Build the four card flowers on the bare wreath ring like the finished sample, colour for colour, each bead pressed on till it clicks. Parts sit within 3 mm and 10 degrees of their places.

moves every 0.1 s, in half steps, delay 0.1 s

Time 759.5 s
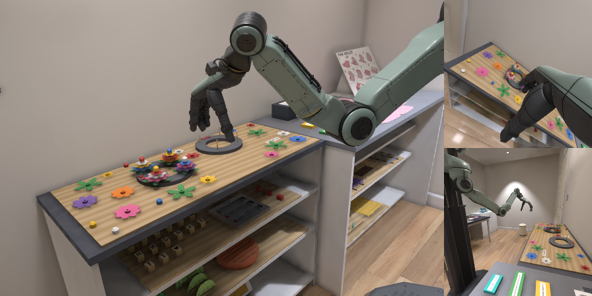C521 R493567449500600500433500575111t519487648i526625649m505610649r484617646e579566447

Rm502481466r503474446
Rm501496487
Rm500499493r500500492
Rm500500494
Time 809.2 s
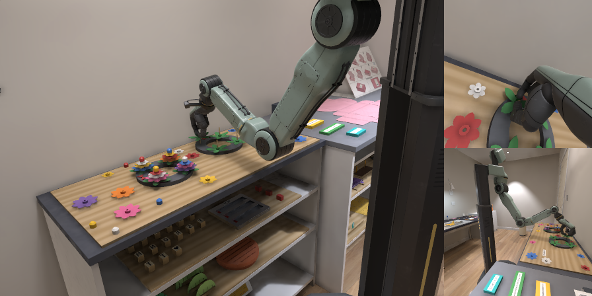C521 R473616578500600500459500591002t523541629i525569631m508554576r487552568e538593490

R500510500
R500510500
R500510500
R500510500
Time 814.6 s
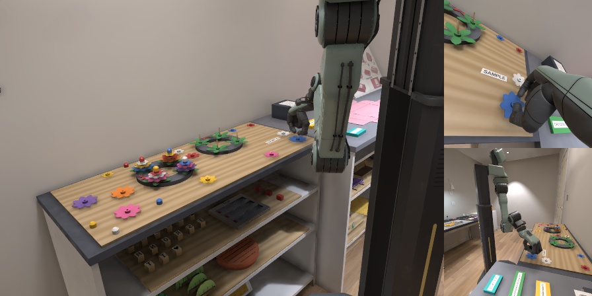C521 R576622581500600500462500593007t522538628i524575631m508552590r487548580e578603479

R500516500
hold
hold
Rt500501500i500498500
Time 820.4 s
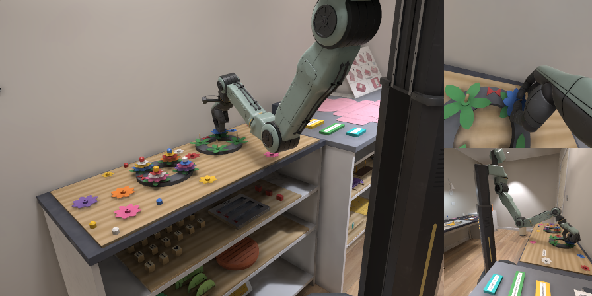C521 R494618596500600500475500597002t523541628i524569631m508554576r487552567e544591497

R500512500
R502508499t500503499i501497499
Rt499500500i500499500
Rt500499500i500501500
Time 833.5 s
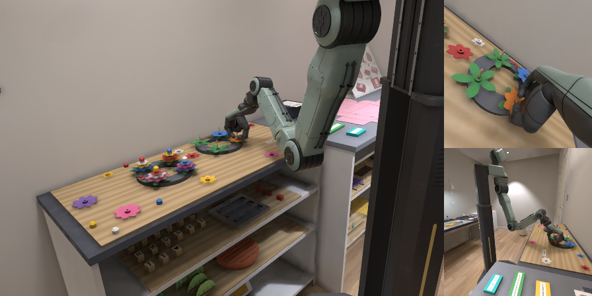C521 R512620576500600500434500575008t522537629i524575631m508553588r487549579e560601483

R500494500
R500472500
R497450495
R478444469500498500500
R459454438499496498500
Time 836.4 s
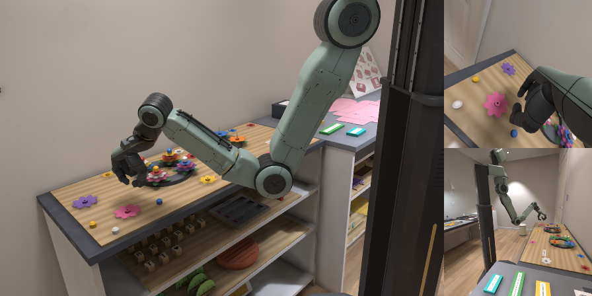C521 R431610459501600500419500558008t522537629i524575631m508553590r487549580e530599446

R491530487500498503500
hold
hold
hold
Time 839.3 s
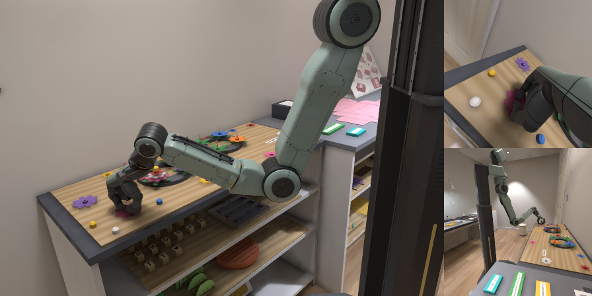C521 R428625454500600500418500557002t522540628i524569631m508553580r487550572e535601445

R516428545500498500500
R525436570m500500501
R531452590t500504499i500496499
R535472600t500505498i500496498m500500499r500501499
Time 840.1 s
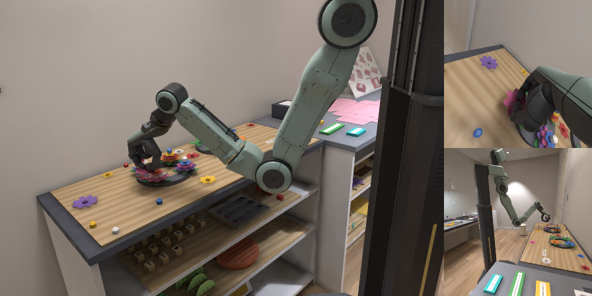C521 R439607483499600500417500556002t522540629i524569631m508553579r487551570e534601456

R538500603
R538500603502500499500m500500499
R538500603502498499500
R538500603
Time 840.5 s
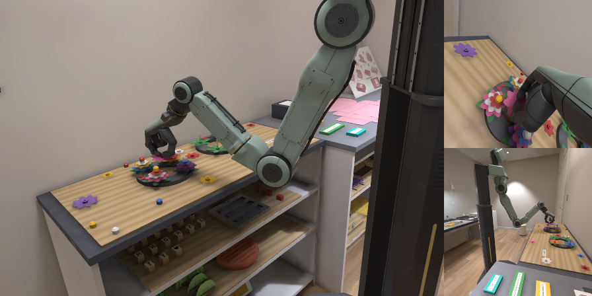C521 R448607509500600500416500555002t522540629i524569631m508554576r487552568e537601465

R538500603
R537500601
R537500601500498500500
R539500602
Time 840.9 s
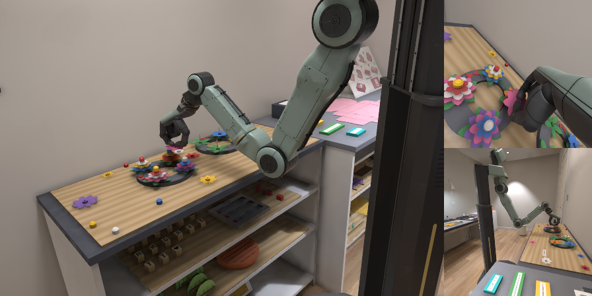C521 R456607532500600500416500554002t522540629i524569631m508554576r487552568e538599475

R538500603
R538500603503500500500
R538500603
R538502600
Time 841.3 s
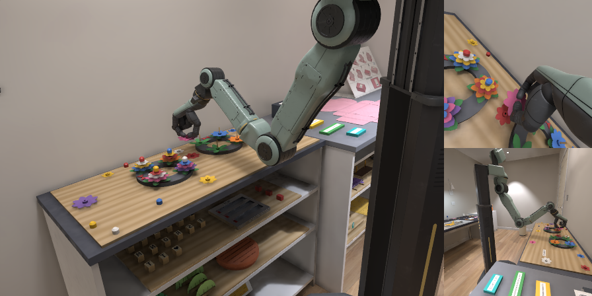C521 R465607554500600499415500553002t522540629i524569631m508554576r487552568e539595486

R536504594502498499500
R527510574
R516516547
R508512521
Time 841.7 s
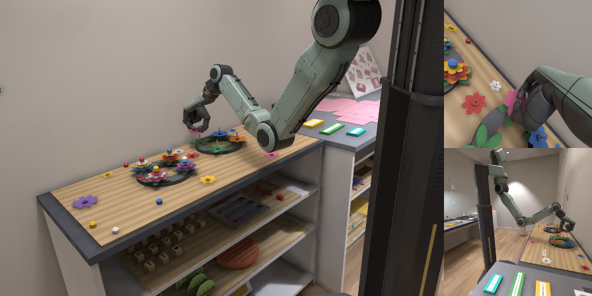C521 R472608575500600499414501552002t522540629i524569631m508554576r487552568e540589498

hold
Rt500505498
Rt500503499i501496498
Ri501497498m500499502r500499502
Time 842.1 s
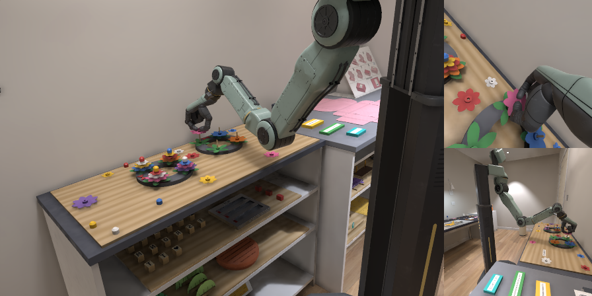C521 R473610577500600500414500552002t522540629i524569631m508554576r487552568e541588499

Rm500499504r500499503
R499502498r500499503
R499504498m500500503r500499502
R500508500
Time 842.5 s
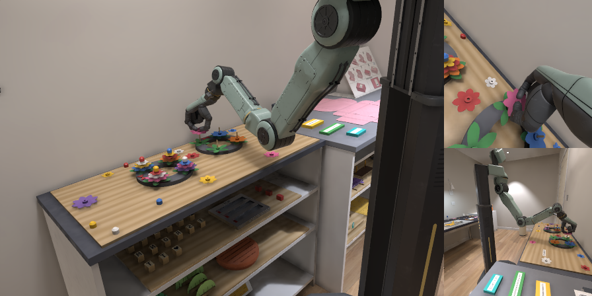C521 R473610577500600500414500552002t522540629i525569631m508553579r487551570e541589499

R500510500
R500510500
R500510500
R500512500
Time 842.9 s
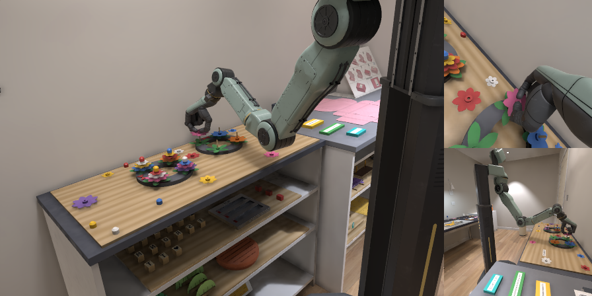C521 R473612577500600500414500552002t522540629i525569631m508553581r487550571e541589498

R500512500
R500510500
R500510500
R500510500
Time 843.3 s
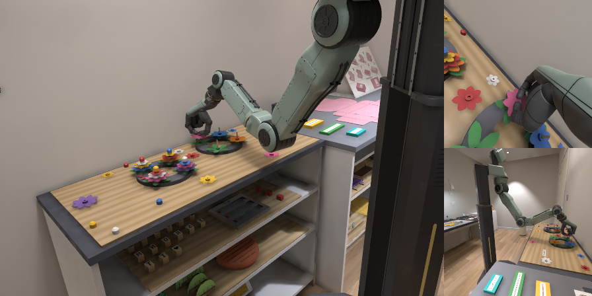C521 R473614578500600500415500552002t522540629i525569631m508553581r487550571e542590498

R500510500
R500510500
R500510500
R502510499
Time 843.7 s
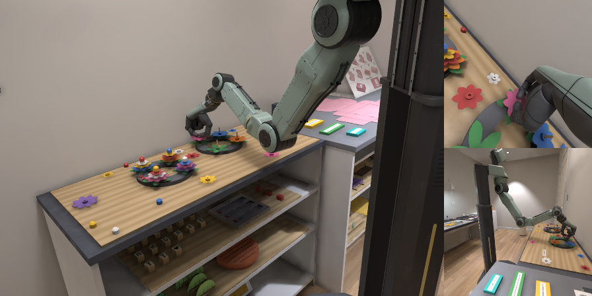C521 R473617578500600500414500552002t522540629i525569631m508553581r487550571e542590497

R500510497
R499512498
R500512500
R500508500t500502499i500498499
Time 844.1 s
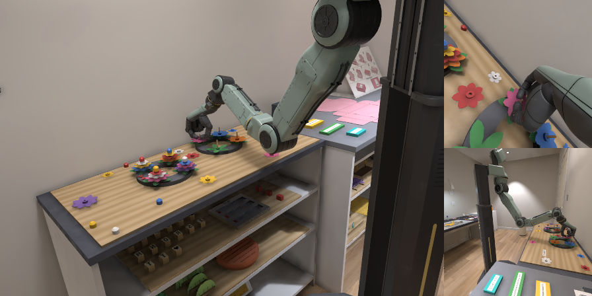C521 R473619577500600500414500552002t522540629i525569631m508553581r487550571e542591496

Rt500501500i500500501
Rt500499500i500501500
hold
Rt500498500i500502499
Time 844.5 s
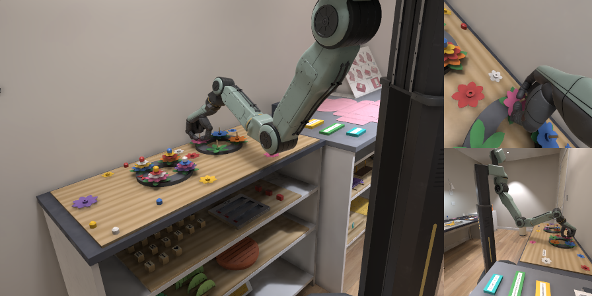C521 R473620577500600500414500552002t522540629i525569632m508553581r487550571e542591496

Rt500496500i499506500m500499504r500499504
Rt500497500i499505500m500499506r500499506
Rt500499500m500500506r500499506
Rm500500504r500500504
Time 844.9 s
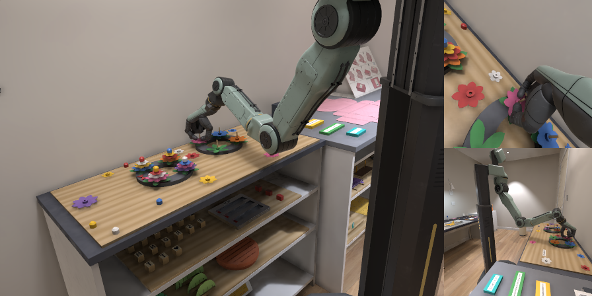C521 R473620577500600500414500552007t522537629i524574631m508552585r487549575e542591496

Rm499500503
hold
Rr500500501
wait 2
R500474500
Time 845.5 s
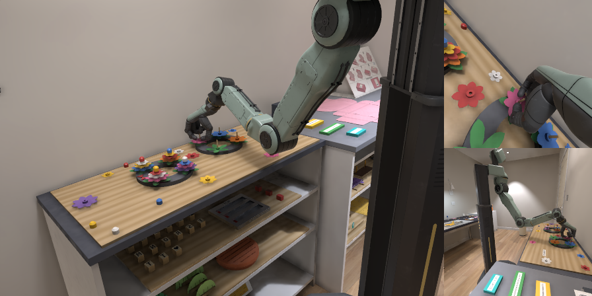C521 R473620577500600500414500552007t522537629i524575631m507552589r487549580e542591496

R497448495
R478442472
R456452443
R439470423
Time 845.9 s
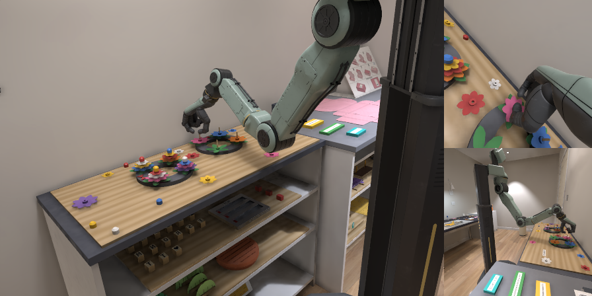C521 R470610573500600500415500552007t522537629i524575631m507552589r487549580e541590497

R433486415
R434494412
R434498412
R432498413
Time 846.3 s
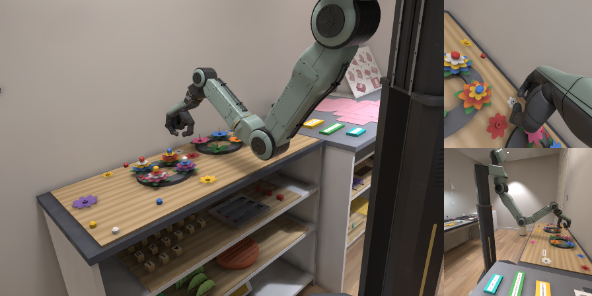C521 R455607554501600501415500552007t522537629i524575631m507552589r487549580e535592489

R432500413
R432500413
R432500413
R432500413
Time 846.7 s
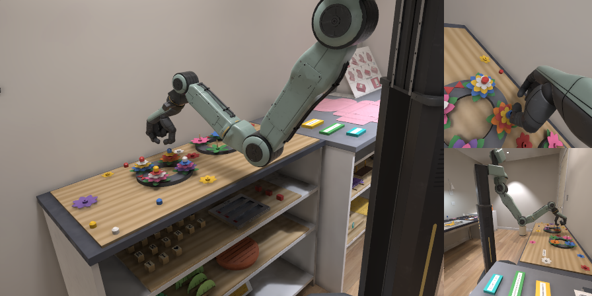C521 R442607538501600501415500552007t522537629i524575631m507552589r487549580e529593480

R432500413
R432500413
R432500413
R432500413
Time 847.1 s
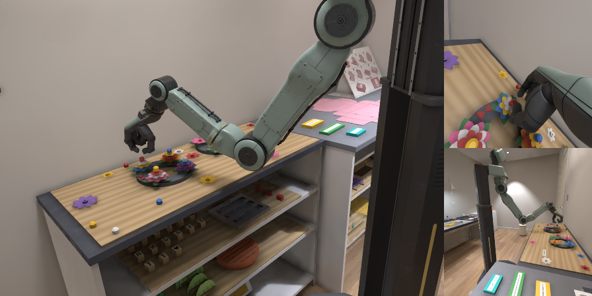C521 R425607516501600500415500552007t522537629i524575631m507552589r487549580e522592472

R434498412
R434498412
R432500413500500503500
R433502415
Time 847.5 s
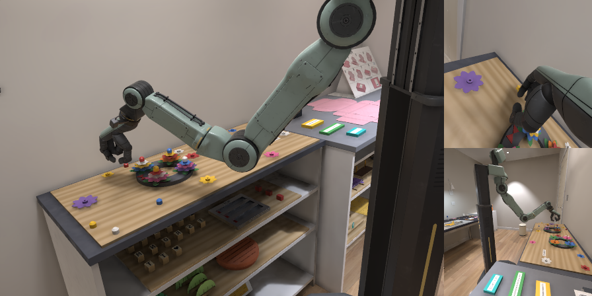C521 R412607499501600500415500552007t522537629i524575631m507552589r487549580e513588464

R433502415
R433512415
R439524420
R458538444
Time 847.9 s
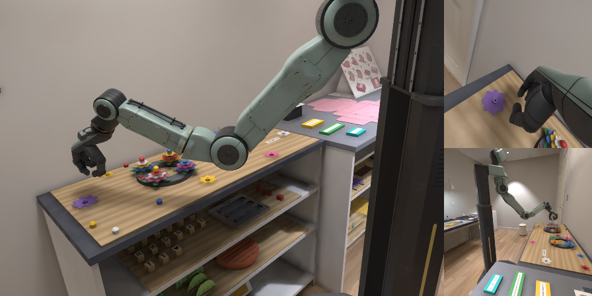C521 R395609478500600500415500552007t522537629i524575631m507552589r487549580e504582456

R475544468
R491532487
hold
hold
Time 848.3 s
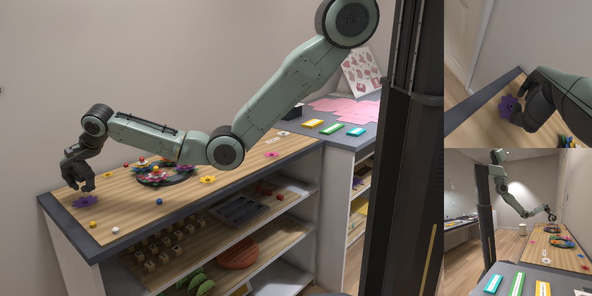C521 R391616471500600500415500552007t522537629i524575631m507552589r487549580e502580452

hold
R501516502
R501532502
R501540502
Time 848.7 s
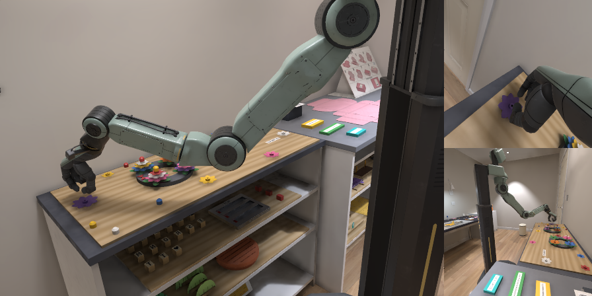C521 R391617471500600500415500552007t522537629i524575631m507552589r487549580e502581452

R501538502
R501528502
R500516500500502500500
hold
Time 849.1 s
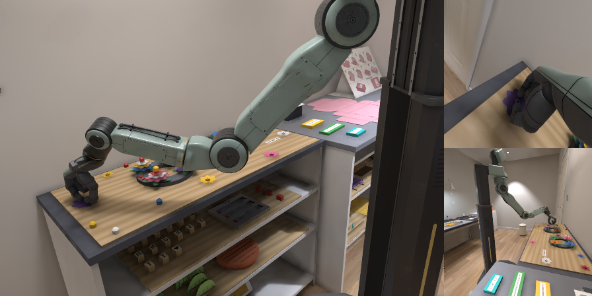C521 R391626471500600500415500552007t522537629i524575631m507552589r487549580e504582452

hold
hold
Rt500503500i500496500
Rt500505500i500495500
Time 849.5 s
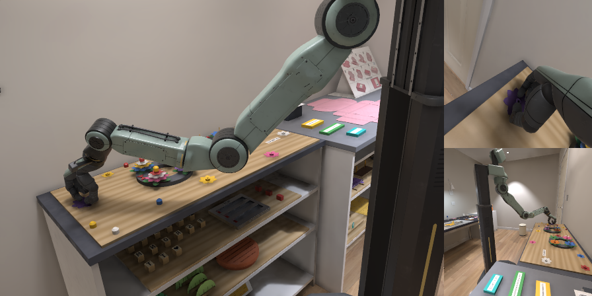C521 R391626471500600500415500553007t522537629i524575631m507552589r487549580e504582452

Ri500494500
Rt500503500
Rt500498500i500499499
Rt501500499i501497498m500500499r500500499
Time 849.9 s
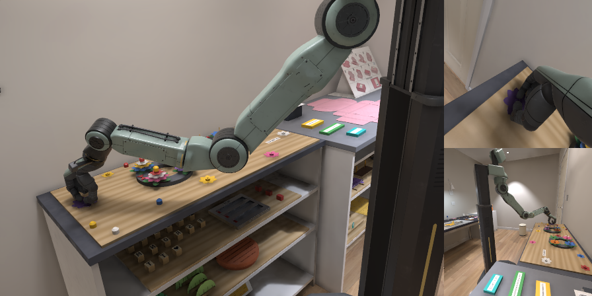C521 R391626471500600500415500553001t522541629i524570632m507552589r487549580e504582452

Rt501502498i501496498m500500497r500500497
Rt501503498i501496498m501500496r500500496
Rt500504498i500495498m501500496
Rt500505498m500500496r500500497
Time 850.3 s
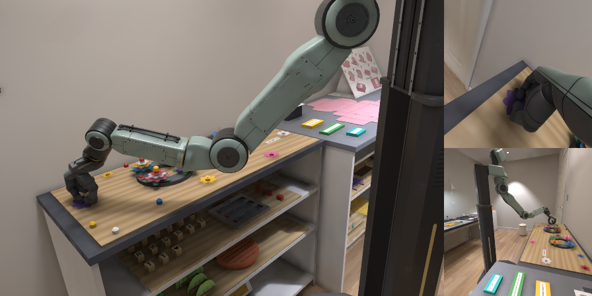C521 R391626471500600500415500553001t523540628i525569630m508552586r487549576e504582452

Rt500506498i501494498m500500496r500500497
Rm500500496r500500497
Rm500500496r500501497
R500492500
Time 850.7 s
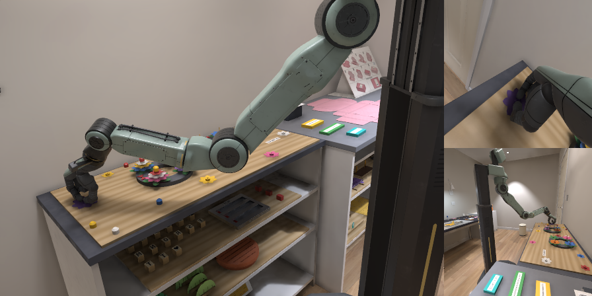C521 R391626471500600500415500553001t522540629i524569631m508552581r487549573e504582452

R501476502i501494497m500501497r500501497
R511452509
R529430524500498500500m500501498r500501497
R549428542
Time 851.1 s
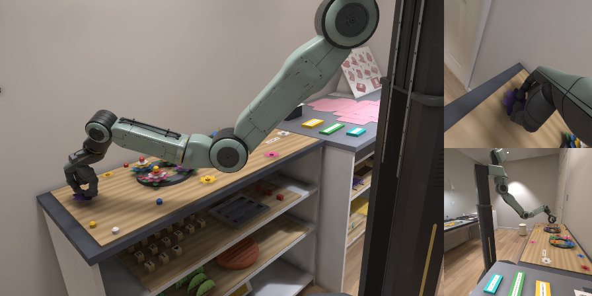C521 R393618473500600500415500553002t522540629i524569631m508553577r487550569e504582453

R566444556
R577464565
R584480571
R585490573499498498500
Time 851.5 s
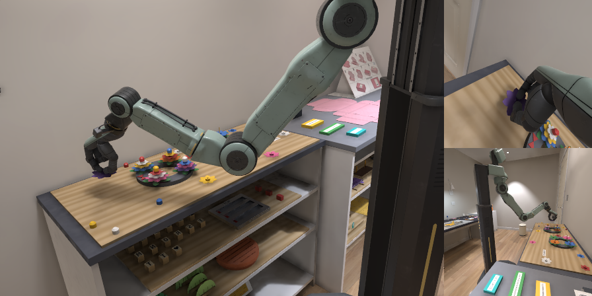C521 R407607485499600500415499552002t522540629i524569631m508553576r487551568e510587458

R585496573
R586500574
R586502574500498497500
R585502573
